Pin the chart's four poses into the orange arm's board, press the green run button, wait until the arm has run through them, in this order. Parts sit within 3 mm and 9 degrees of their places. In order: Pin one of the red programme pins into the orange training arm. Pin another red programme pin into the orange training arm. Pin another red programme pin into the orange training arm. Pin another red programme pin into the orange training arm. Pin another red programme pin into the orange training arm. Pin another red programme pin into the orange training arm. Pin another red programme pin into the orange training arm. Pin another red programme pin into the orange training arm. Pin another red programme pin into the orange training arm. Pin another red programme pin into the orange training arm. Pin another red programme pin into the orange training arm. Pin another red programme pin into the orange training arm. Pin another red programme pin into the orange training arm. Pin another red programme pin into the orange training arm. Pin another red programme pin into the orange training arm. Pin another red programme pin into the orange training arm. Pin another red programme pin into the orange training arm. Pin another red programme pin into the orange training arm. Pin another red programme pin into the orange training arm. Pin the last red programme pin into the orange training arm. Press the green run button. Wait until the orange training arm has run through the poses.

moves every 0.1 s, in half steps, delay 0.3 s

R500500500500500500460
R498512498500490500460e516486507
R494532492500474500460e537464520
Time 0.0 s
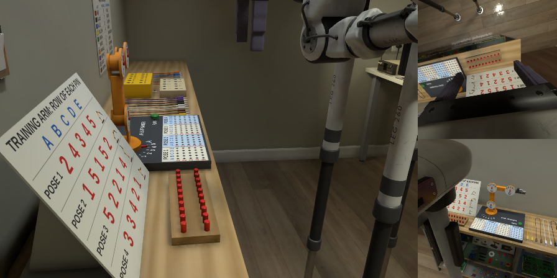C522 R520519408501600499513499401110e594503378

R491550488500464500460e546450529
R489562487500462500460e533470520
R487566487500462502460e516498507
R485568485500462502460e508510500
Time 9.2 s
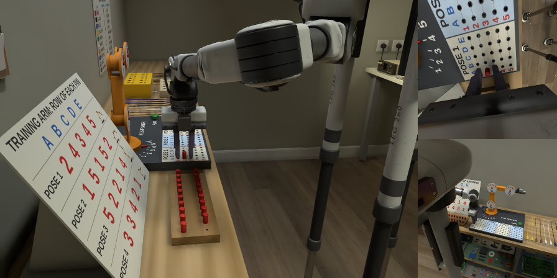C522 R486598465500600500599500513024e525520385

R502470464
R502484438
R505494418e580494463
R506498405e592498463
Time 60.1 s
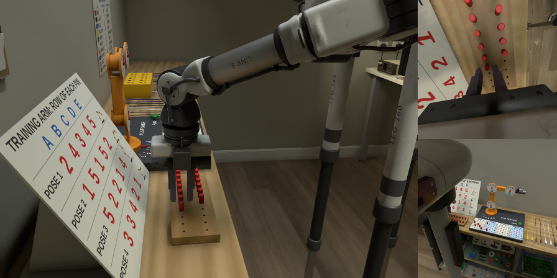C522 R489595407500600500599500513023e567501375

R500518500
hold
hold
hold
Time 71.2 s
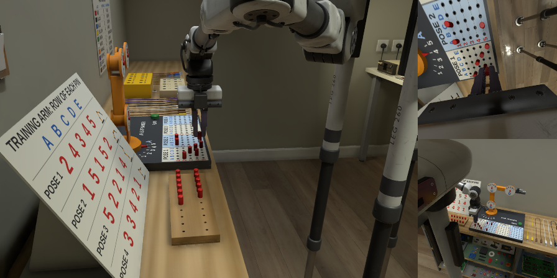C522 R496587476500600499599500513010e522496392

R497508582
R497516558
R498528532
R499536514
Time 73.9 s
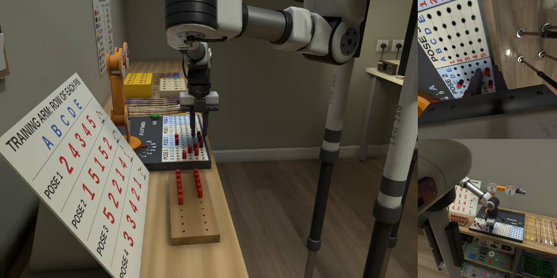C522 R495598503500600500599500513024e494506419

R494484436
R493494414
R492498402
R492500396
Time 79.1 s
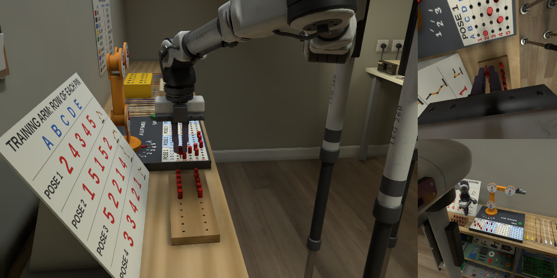C522 R485587450500600500599500513010e538498383

R492500611
R492500611
R492500611
R492502607
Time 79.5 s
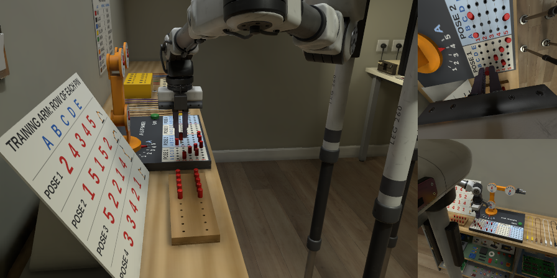C522 R484587474500600500599500513010e517500394

R495508584
R498516560
R498528532
R499536512
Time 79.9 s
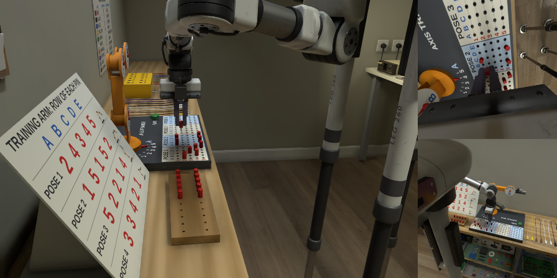C522 R482587498500600500599500513010e499502412

R500526502
hold
hold
R500500500
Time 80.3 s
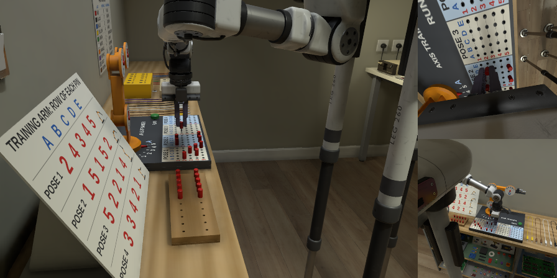C522 R481592506500600500599500513010e493506420

hold
R500504500
R500506502
R500510502
R500514500
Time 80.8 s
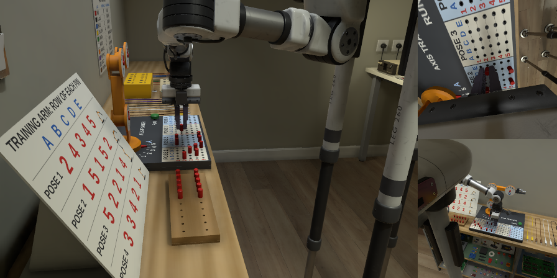C522 R481593506500600500599500513010e493507420

R500518500
R500520500
R500514500
hold
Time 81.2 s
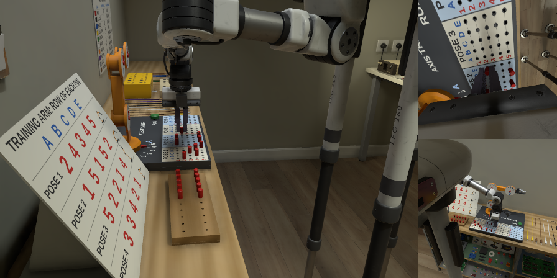C522 R481596506500600500599500513010e493508421

hold
R500504500500500500514
hold
hold
hold
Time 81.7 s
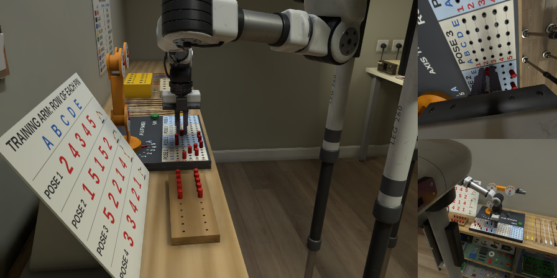C522 R481598506500600500599500513010e492509421

R500488500
R500466500
R503460488
R506470464
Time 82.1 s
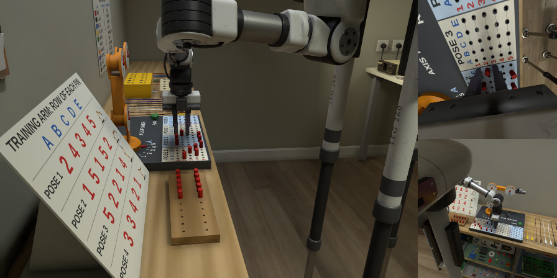C522 R481598506500600500599500514024e492509421

R512484435
R517494409
R522498393
R521500387
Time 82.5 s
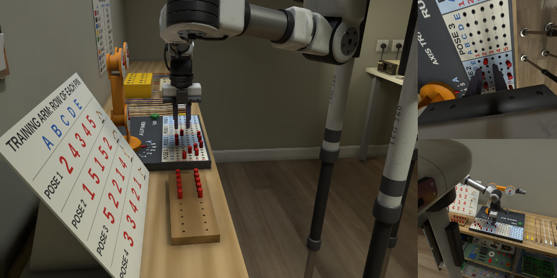C522 R482591501500600500599500513024e495505417

R521500387
R521500387
R521500387
R522500389
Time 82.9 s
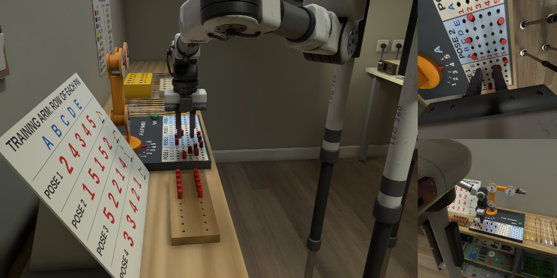C522 R487591479500600500599500513024e511501399

R522500389
R521500387
R521500387
R521500387e609496476
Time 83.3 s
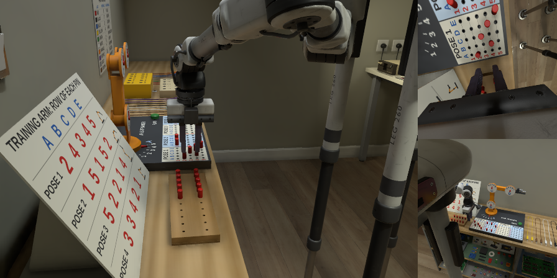C522 R492591454500600500599500513024e534498385

R518502397
R515508417
R511514445
R506520474
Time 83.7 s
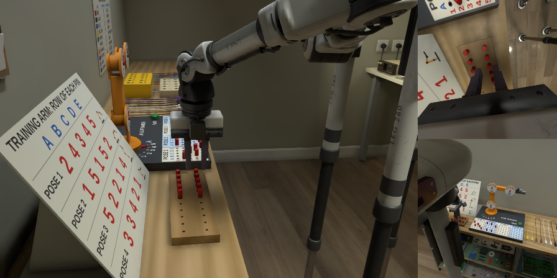C522 R496591430500600501599500513024e558496378

R502518492
hold
hold
hold
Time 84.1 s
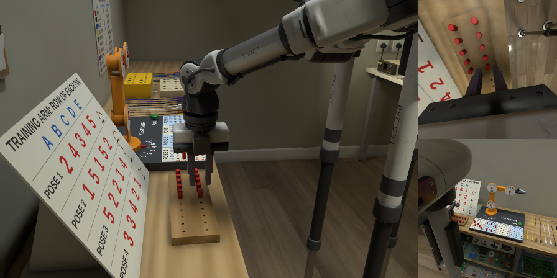C522 R498594421500600501599500513024e568497376

R500514500
R500526498
R500526498
R500516500
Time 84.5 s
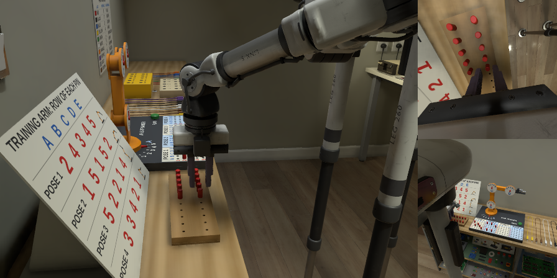C522 R498595421500600500599500513024e568497376

R500508502
hold
hold
R500500500500500500476
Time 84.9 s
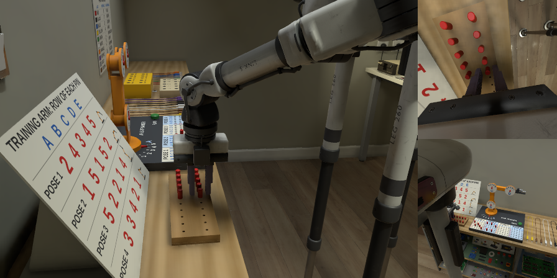C522 R498600420500600500599500513024e566500376

hold
hold
hold
hold
hold
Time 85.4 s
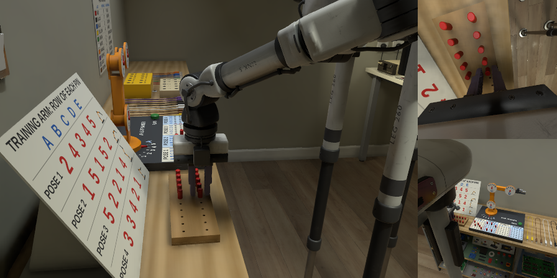C522 R498600420500600500599500513013e566501375

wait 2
R500476500
R500450502
R499436516e514474507
R498440538e504502500
R496464570e468512498
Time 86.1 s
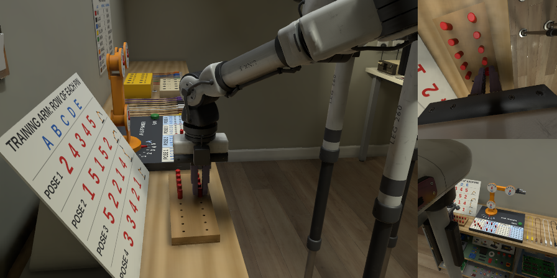C522 R498598420500600500599500513010e566499376

R494488599e426510504
R493500613
R495500615
R495500613
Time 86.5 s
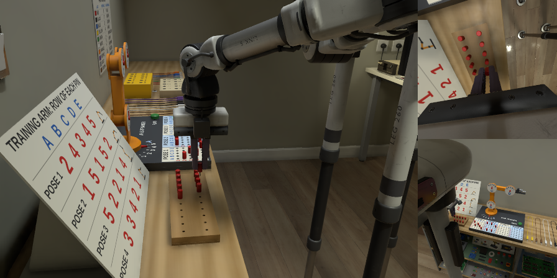C522 R498587428500600500599500514010e566497376

R497500612
R495500613
R495500613
R495500613
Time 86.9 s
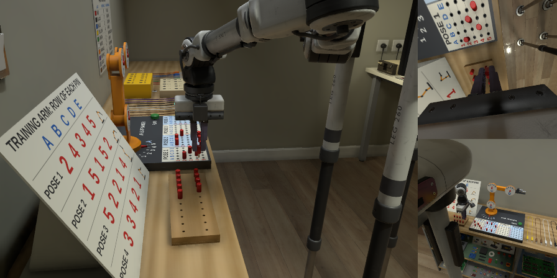C522 R496587452500600500599500513010e543498380

R495500613
R495500613
R495500613
R495500613
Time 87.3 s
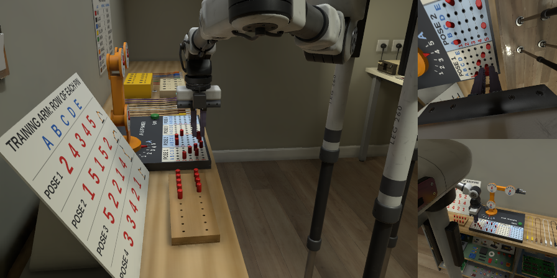C522 R495587476500600499599500513010e518500393

R494502607
R497508586
R498516560
R498528532
